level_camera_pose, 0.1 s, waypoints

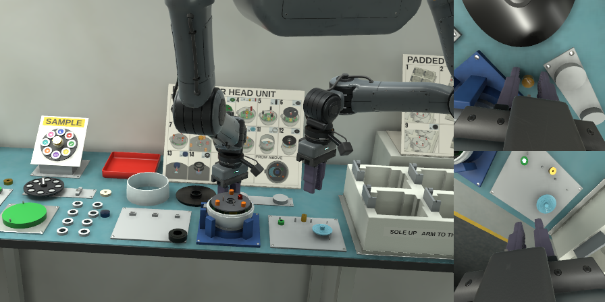R 239 623 1238, 0 100 0, 70 0 72, 19. L 38 763 1389, 0 100 0, 73 0 68, 31. Base. Camera 780, 2 40 92, 100 -4 0
R560656560500600500570500572019 L509691597500600500573500568031 B500500500

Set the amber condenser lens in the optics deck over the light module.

R560656560500600500569500572019 L509691597500600500573500568016
